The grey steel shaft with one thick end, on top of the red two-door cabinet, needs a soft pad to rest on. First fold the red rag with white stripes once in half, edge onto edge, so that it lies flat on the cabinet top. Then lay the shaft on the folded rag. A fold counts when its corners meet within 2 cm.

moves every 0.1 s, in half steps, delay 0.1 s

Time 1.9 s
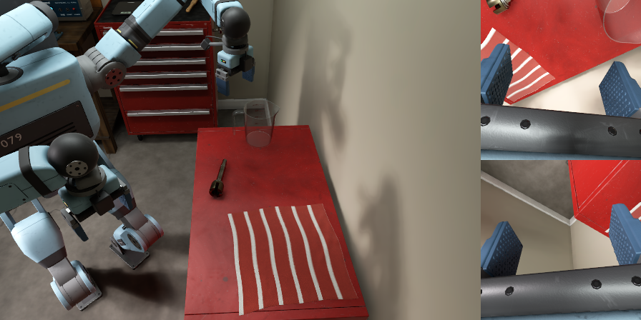C543 R430634356500600500568500573094e340602314 L499622466500600500568500573094e460574558

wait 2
L500498502
L501496506
L503496512498502500500
L504494516e493502514
L504492518498502498500e489500515
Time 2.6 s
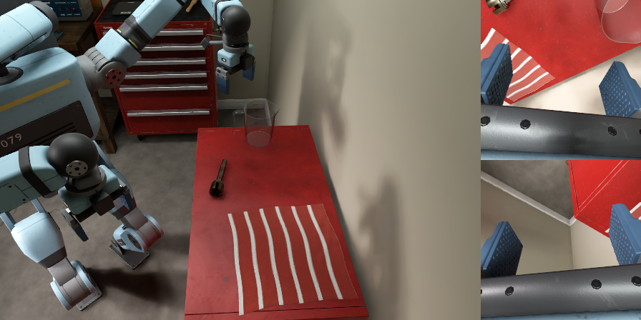C543 R430634356500600500568500573094e340602314 L499621467500600499568501573094e460575560

L504490520498502498500e488504519
L506490525498502500500e488508521
L507488529496504501500e487508525
L505490532496504499500e486510528
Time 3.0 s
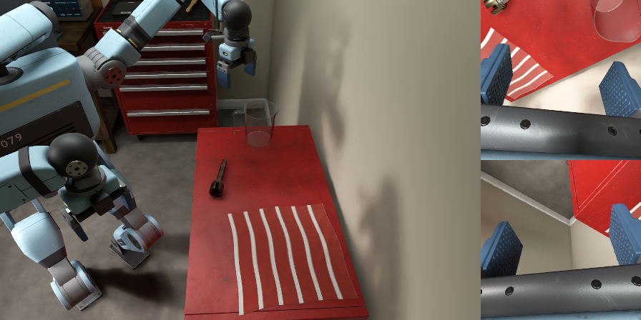C543 R430634356500600500568500573094e340602314 L500619472500600497570502572094e457576565

L506490534496504499500e484514530
L504488536494506501500e483516533
L505488538494508501500e485520532
L505490540494508499500e483522535
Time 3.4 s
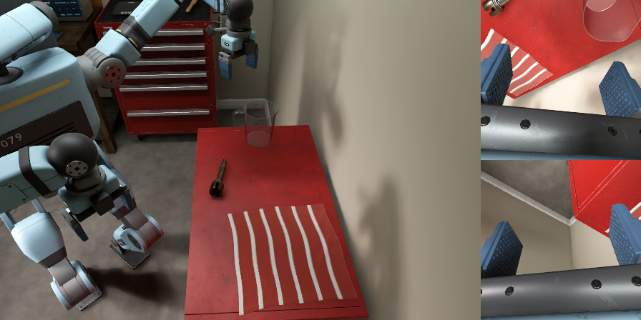C543 R430634356500600500568500573094e340602314 L501617480500600492573505568094e454580572

L505492540492508500500e483526535
L503494540492510502500e483528535
L501496539492512502500e485530532
L500496537490514500500e487534532
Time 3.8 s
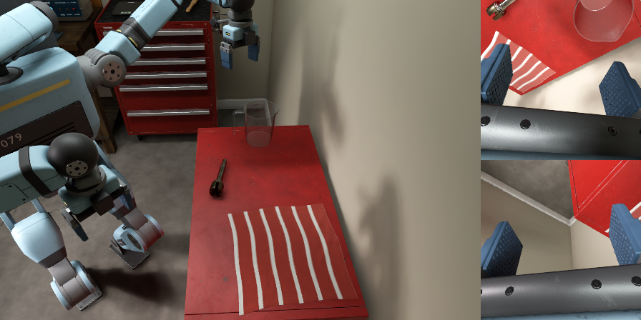C543 R430634356500600500568500573094e340602314 L502615489499599486577510562094e450587580

L500498535490514500500e489538531
L499502533490514500500e490538527
L498504529490516500500e491540525
L498504525490520500500
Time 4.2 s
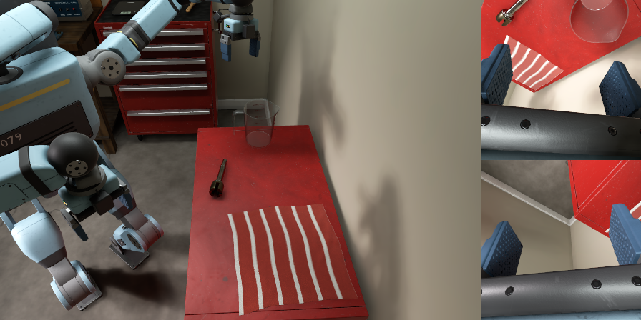C543 R430634356500600500568500573094e340602314 L502615496497598479583514554094e448593585

L499506521488522501500
L498506517487522499500e502550516
L496506511489522498500e505548511
L495506505489524498500e506546509
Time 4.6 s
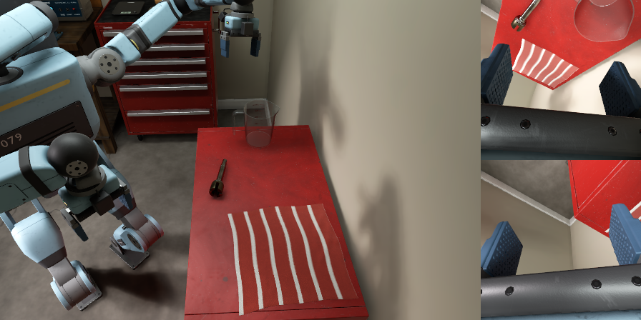C543 R430634356500600500568500573094e340603314 L502616501493595470591518536094e448607590

L496506501487526497500e511548504
L495506497487528497500e516548498
L496504493489530496500e519544494
L495502487490530494500e521542491
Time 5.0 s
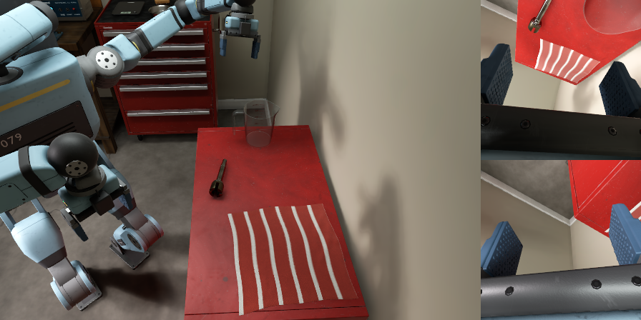C543 R430634356500600500568500573094e340602314 L501617501488592463597519515094e451617590

L494498483490530492500e522540489
L493496479490532492500e525532484
L492496475490532494500e527528482
L495496470490532492500e530522477
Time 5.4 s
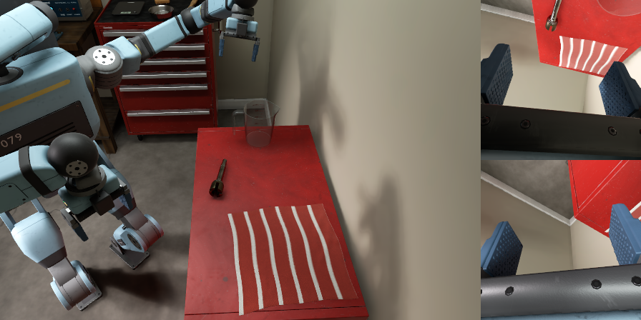C543 R430634356500600500568500573094e340602314 L499617497484590459599513489094e456624586

L498498466492534492500
L502500454494534491500
Re500502500 L508504443496536491500e548514450
L511506432498536490500e550504441
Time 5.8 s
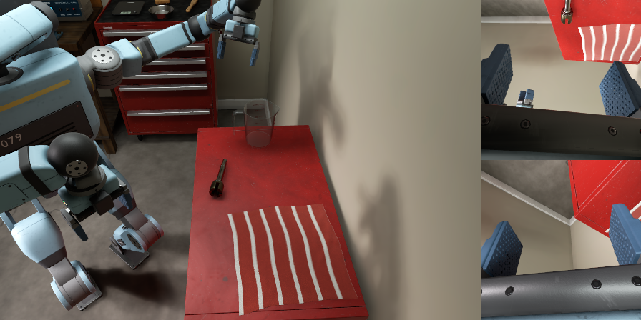C543 R430634356500600500568500573094e340603314 L499617488479589459593506464094e465629578

Re500500500 L512506415501540485500e559496427
L511510405503540487500e557490419
L510510408505536487500e551484419
L506508410507532486500e544474422
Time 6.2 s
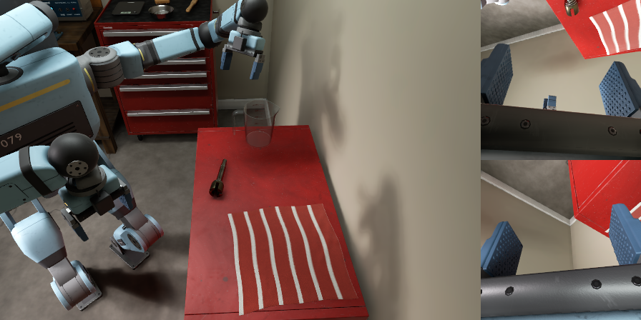C543 R430634356500600500568500573094e340602314 L502618470476591467579499438094e478626561

L501504416509530486500e538470424
L498500420511530483500e532466425
L498498427511526483500e525462431
L495496433509524486500e519462438
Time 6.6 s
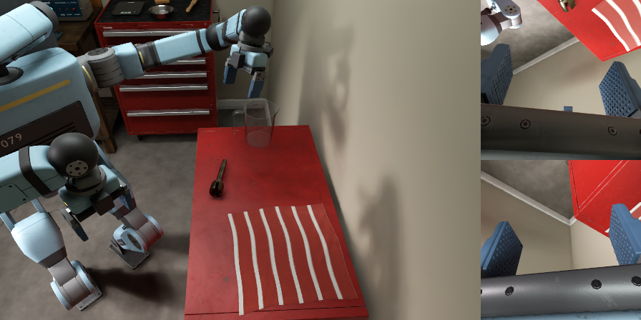C543 R430634356500600500568500573094e340603314 L502619451480596479562496421094e485619544

L495494442509522486500e515460439
L494492446511520485500e510462446
L495492452511518485500e507466451
L495492458509516488500e504466456
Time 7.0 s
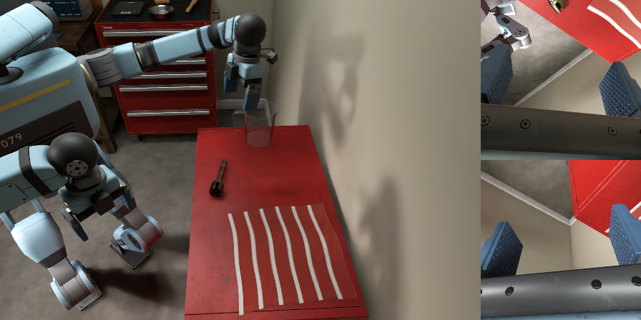C543 R430634356500600500568500573094e340603314 L501617438489599490547497412094e488610532

L496490466508512488500e500466465
L496492472506510490500e499470469
L497492476506510490500e498474474
L498494480506508492500e499480478
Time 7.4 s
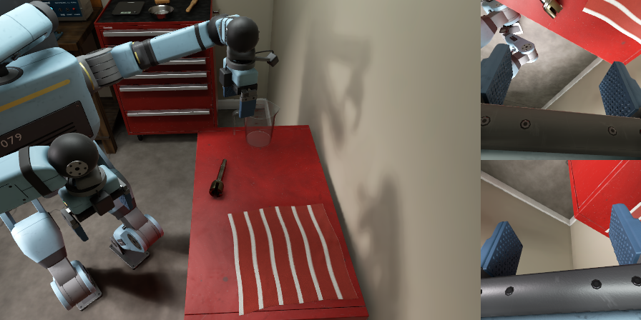C543 R430634356500600500568500573094e340603314 L500616431496600497538499408094e488604524

L497496486505506495500e499488486
L498498492e500494490
L502498498e499496496
hold
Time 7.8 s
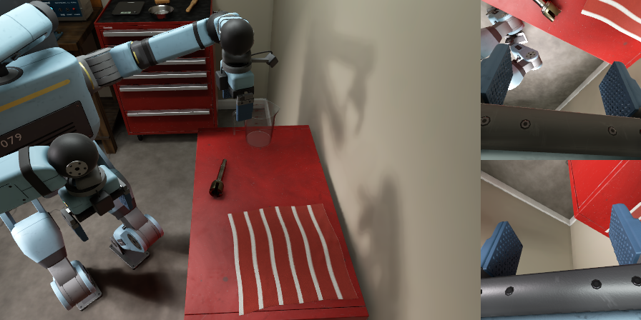C543 R430634356500600500568500573094e340603314 L499615428500600500535500406094e487602522

hold
L499518488500502498491
L500538473500504498500
L501556459500506500500
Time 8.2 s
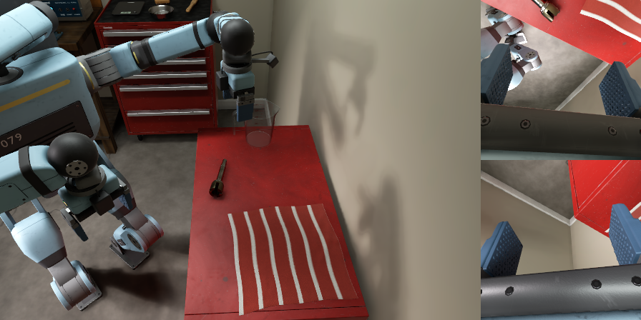C543 R430634356500600500568500573094e340603314 L499617426500600500534500406094e488603520

L501570449500508500500
L500580445500508500500e509522459
L501582442500508500500e507522459
L501582442500508500500e506524455
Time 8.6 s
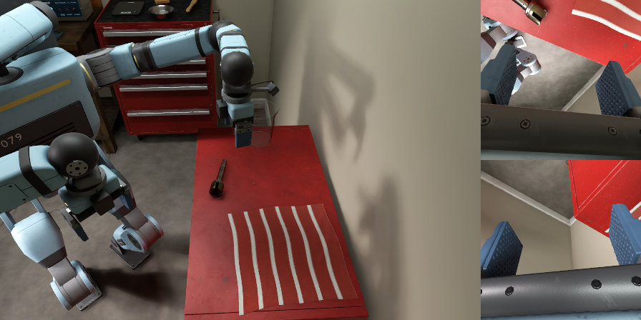C543 R430634356500600500568500573094e340603314 L500633415500600500528500404085e490608511

L501582442500508500500
L501580442500508500500
L501580442500508498500
L499582443498508498500
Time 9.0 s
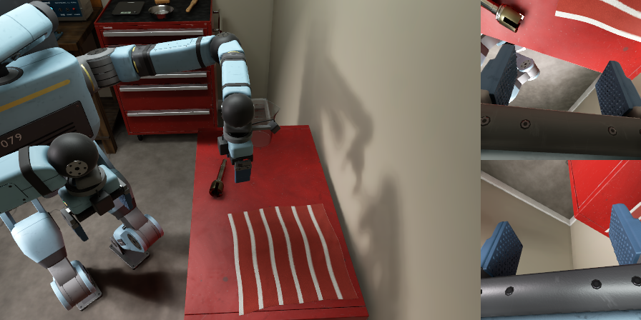C543 R430634356500600500568500573094e340603314 L500651402500600501522501402085e491615500

L499582443498508500500e498530447
L501582442500508500500e495530444
L502580444500508498500e494532446
L500576455500508498500e494532454
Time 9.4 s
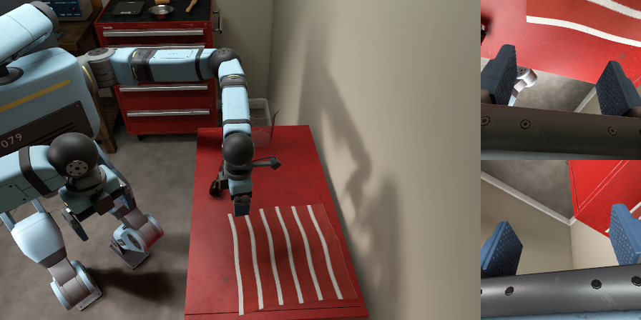C543 R430634356500600500568500573094e340603314 L500670389500600500516500401085e490622487

L500570465500506500500e494534463
L501560477498504500500e495528479
L499554488
L501552496
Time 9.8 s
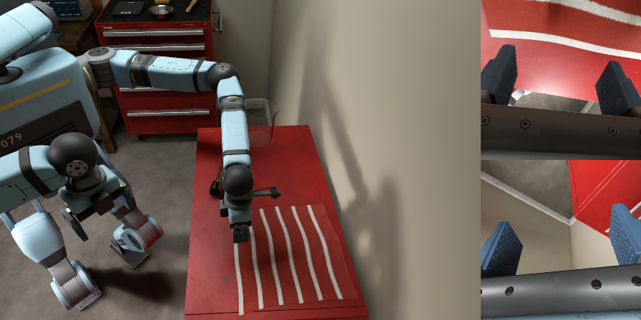C543 R430635356500600500568500573094e340603315 L500685383500600500512500401085e489629481

L500550500
L500546500
L500538500
L500520500
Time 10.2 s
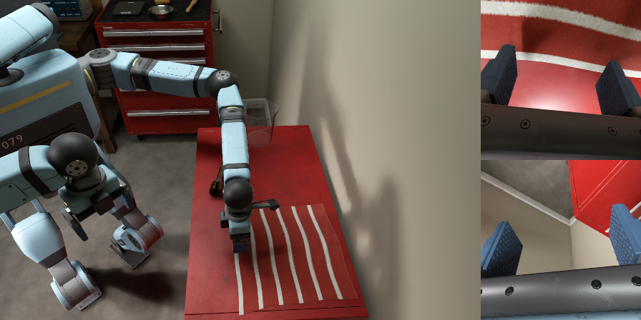C543 R430634356500600500568500573094e340603315 L500695382500600500512500401085e489634481

hold
hold
L500500500
L503510497
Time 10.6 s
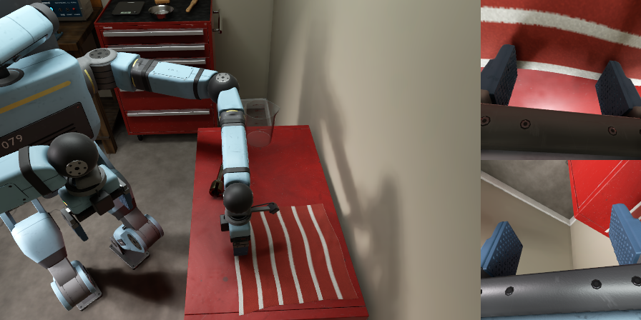C543 R430634356500600500568500573094e340603315 L500697382500600500512500401085e489634481

L505516495
L503516495
L502512498
L500512500
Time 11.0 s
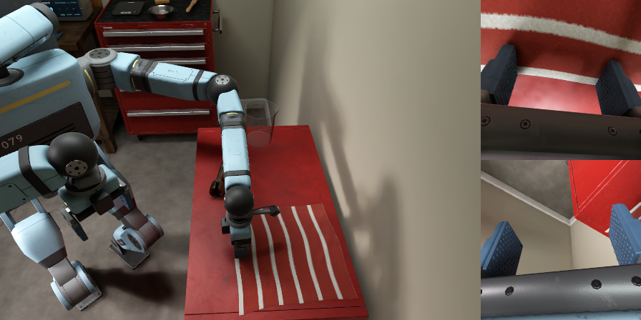C543 R430634356500600500568500573094e340603315 L501698382500600500512500401085e488636479

L498508500
L481508498500496500500
L464508496500494500500
L452508495500492500500
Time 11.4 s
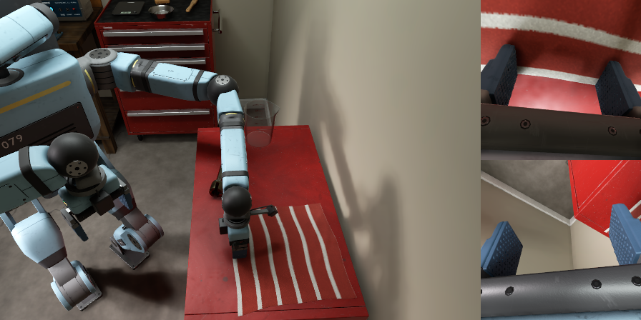C543 R430634356500600500568500573094e340603315 L497698381500600500514500401085e488636479

L447506494500492500500
L445506494500492500500
L447508494500492500500
L455508494500494500500
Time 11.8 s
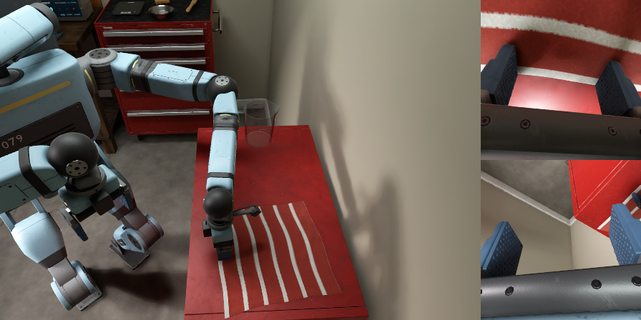C543 R430634356500600500568500573094e340603315 L486698380501600500520500402085e488636478

L466506495500494500500
L479506499
hold
hold
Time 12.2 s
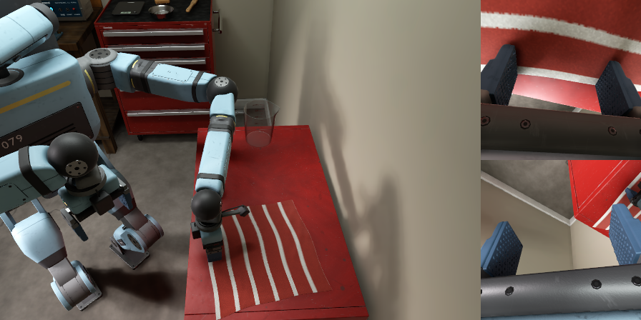C543 R430634356500600500568500573094e340603315 L481698379501600500523500403085e488636478

hold
R511506502502510500460 L502480502
R521512503504522499460 L511456502500500500490
R528516506504530499460 L546446502502500491460
R530518507504534499461 L579452505504500483460e500460500
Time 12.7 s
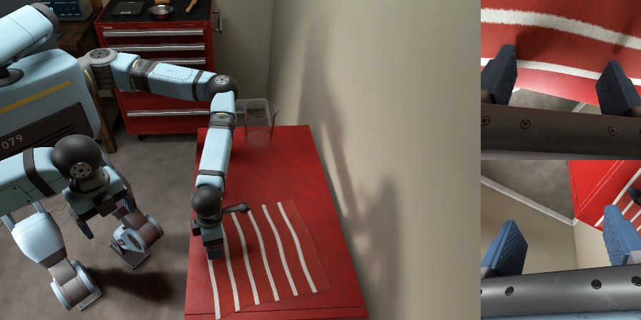C543 R433636357500600502576498565060e343604316 L483692379501600500523500403085e488632478

R532522507504536499500 L599460504504500481460
R534522507506538499500 L606466505504500481470
R534520507506538499500 L606470505506500480500
R533520509503536497500 L605470503505500478500
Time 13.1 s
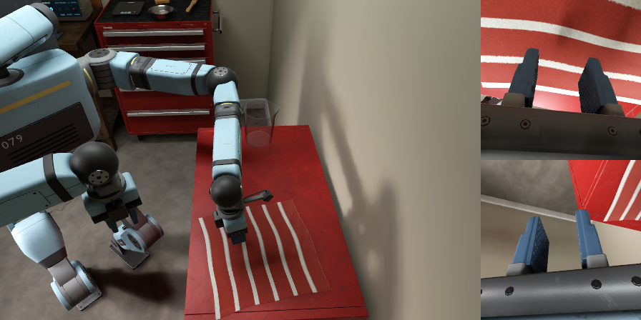C543 R441640358502600505591496542032e348607319 L505684380516599504523500403032e488627477

R532520507503536497500 L606468505505500476500
R532520507506536499500 L606468505505500476500e492476481
R534520507506536499500 L606468505505500478500
R534520507506536499500 L603464503505502478500
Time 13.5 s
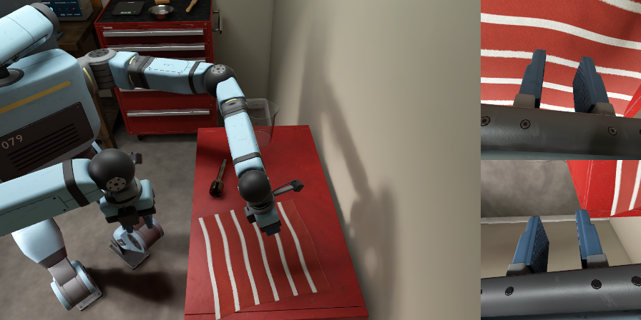C543 R448645360505600508599494515032e353609321 L528677381532595508523500403032e486622473

R534520507505538497500 L597464505504500481500
R532518507503538497500 L589464504502500483500
R530518507504536499500 L568470503503500487500
R530518505506536499500 L545480500502500491500
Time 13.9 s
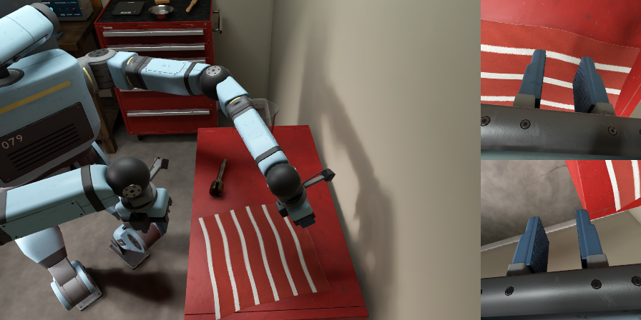C543 R455649361509599509599493486032e358611325 L549669382544589510523500403032e483621466

R530518505505536497500 L525490501501500494500
R530516505503536497500e513500513
R528516506504536499500e516498515
R528514506506536499500
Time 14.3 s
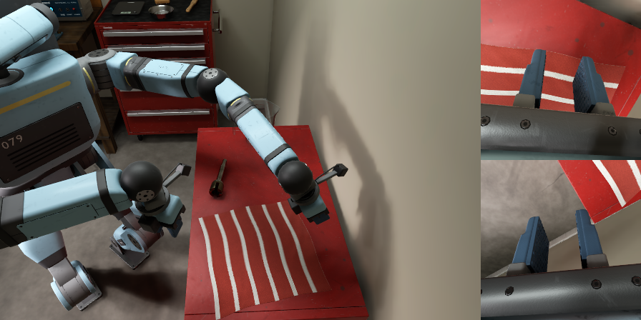C543 R462653362513599510591493458032e361612328 L553667383546588511523500403032e483621465

R526516504506536499500
R525516502504536499500
R530518505503538497500
R535520509505538497500
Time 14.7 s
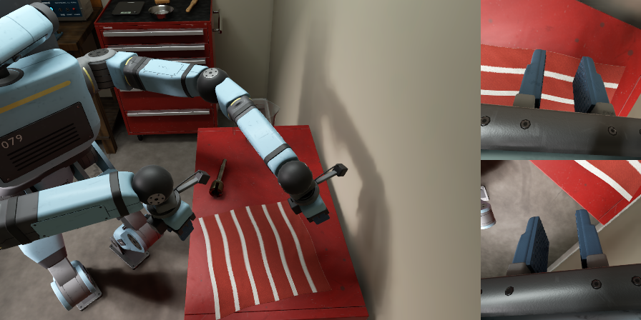C543 R467656363516598510578494437032e364613330 L553667383547588511523500403032e483621465

R543524509506536499500
R549528509506536499500
R547528508503536497500
R539524508503536497500
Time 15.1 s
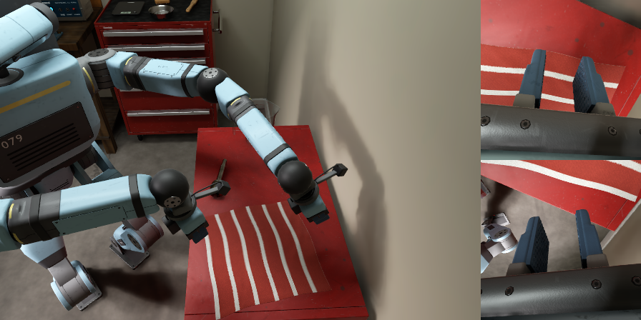C543 R478662365520598509554497416032e372617338 L553667383547588511523500403032e483621465

R534520507506536499500
R532518505506536499500
R526516504503528497500
R519510502502520498500
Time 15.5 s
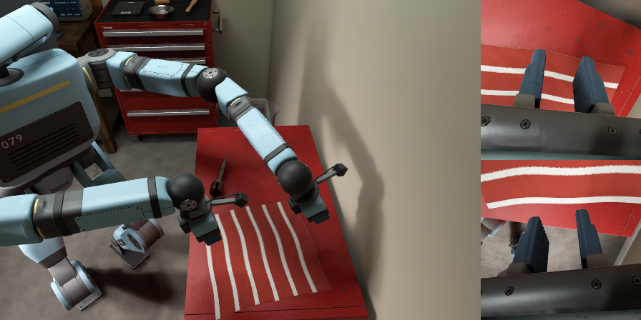C543 R485666367523597507529500404032e377619344 L553667383547588511523500403032e483621465

R509504502500510500500
hold
R500500500500500500500
hold
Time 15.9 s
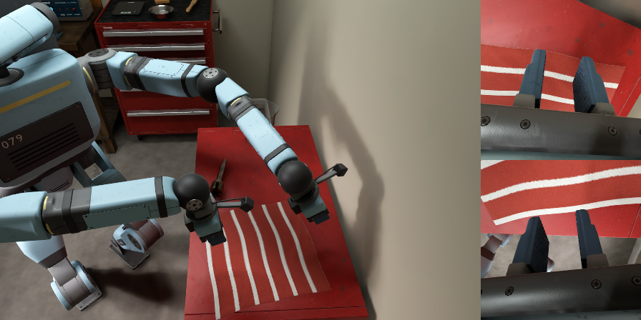C543 R487667367524597506523500403032e378619345 L553667383547588511523500403032e483621465

R500504500 L500504498
R498528500498500509500 L496526499499500506500
R496556499496500517500 L491552498497500513500
R496582499495500524500 L489580496494500520500
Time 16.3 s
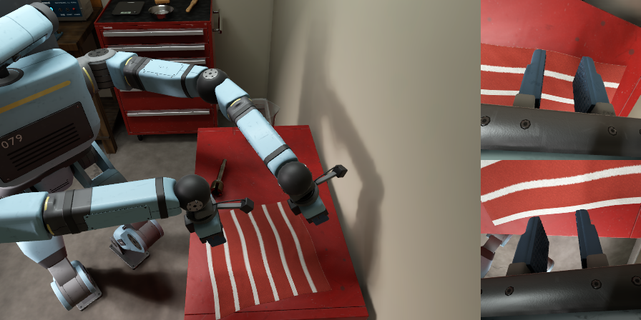C543 R487671367520598505522500403032e380623348 L552670382544589510523500403032e483625464

R493594497494500526500 L485592497495500522500e498546490
R492586500495500522500 L485584497496500519500e494536491
R490568500495500515500 L487566497497502513500e496534491
R489552498498500509500 L487552497e498532498
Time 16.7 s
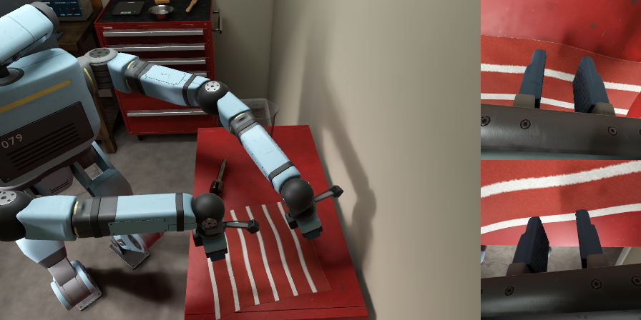C543 R485690367503600501522500403032e385633357 L550689382530595507523500403032e482634462

R491540498 L489538496498500502500e500520498
R496522499 L494522499
hold
hold
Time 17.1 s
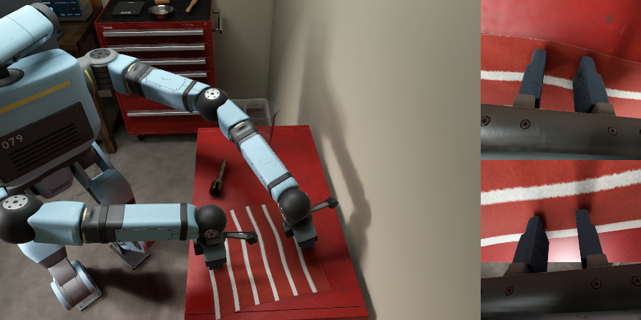C543 R484698366500600500522500403032e385636357 L548696381528596506522500403032e482636462

L500500500
hold
R500506500 L500504500
R500512500 L500508502
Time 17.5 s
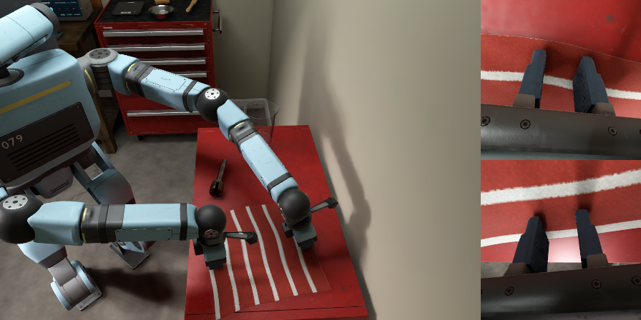C543 R484698366500600500522500403032e385636357 L548696381528596506522500403032e482637462

R500514500 L500508502
R500514500 L500506500
hold
R500512500500500500492 L502506498500500500493
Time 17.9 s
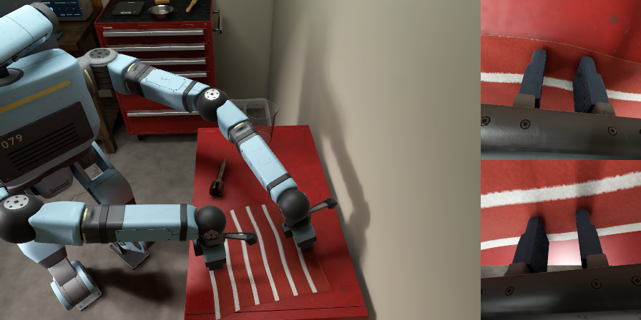C543 R484699367500600500522500403032e385636358 L547697382529596506522500403032e482637462

R500510500
L502506500
L502508500
R500508500500500500493 L502508500500500500492
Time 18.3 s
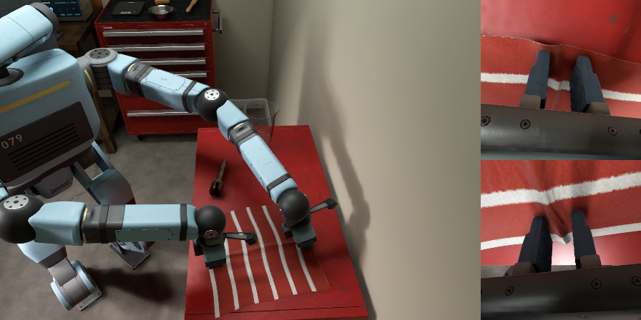C543 R483699367500600500522500403024e385636358 L547697382529596506522500403025e482637462

hold
hold
hold
R502508500500500502493 L502508500500500500493
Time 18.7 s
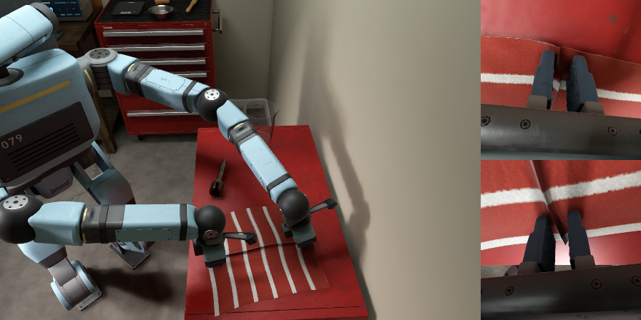C543 R483699367501600500522500403017e385636357 L547697381529596506522499403017e482637462

hold
R502508500500500500496 L502510500502500500496
hold
R500508498502500500504 L502508500500500500503
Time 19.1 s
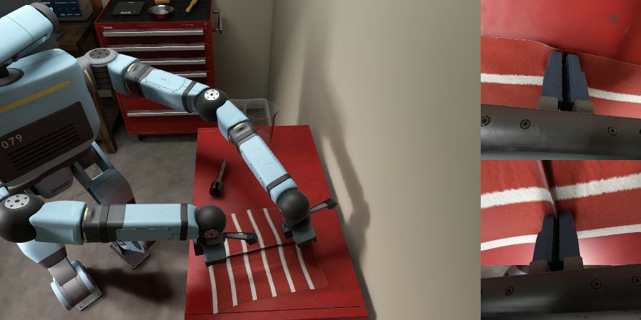C543 R483699367500600500522500403003e385636358 L547697381529596507522500403004e482637462

hold
hold
R502508500500500500497
hold
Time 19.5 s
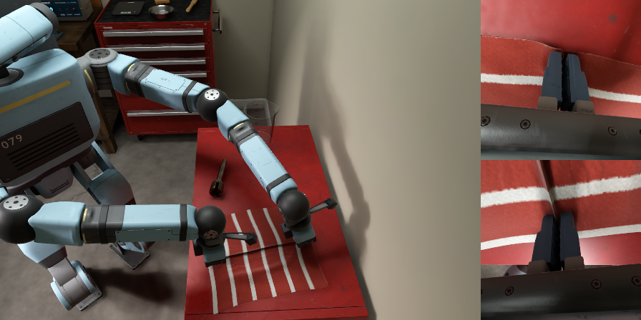C543 R483699367500600500522500403005e385636358 L547697381529596506522500403005e482637462

hold
R500508500500500500505
hold
hold
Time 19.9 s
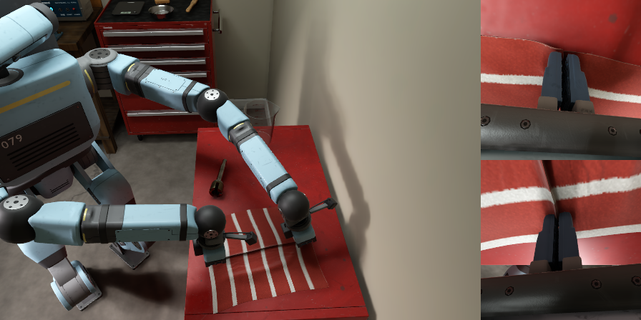C543 R483699367500600500522500403004e385636357 L547697381529596506522500403005e482637462

hold
R502506500500498502495 L502506500502500500495
R502502500 L502502500
R500496500 L502496500
R500488498 L502488502
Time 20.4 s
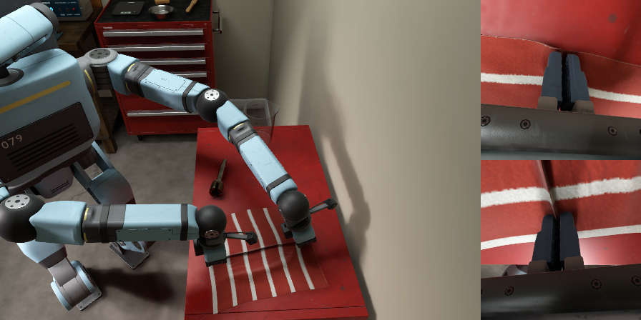C543 R484698367499600500523500403002e385636358 L548697381529596507522500403002e482637462

R498480498 L500480502
R498476500 L500476502
R498486500 L502484500
R500496500
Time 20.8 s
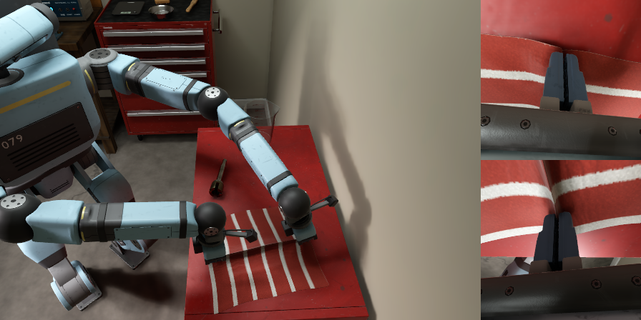C543 R483694367500600500523500403002e385634357 L548693382529596507522500403002e482635463

hold
hold
hold
R500476500499500496500 L500474500497500497500
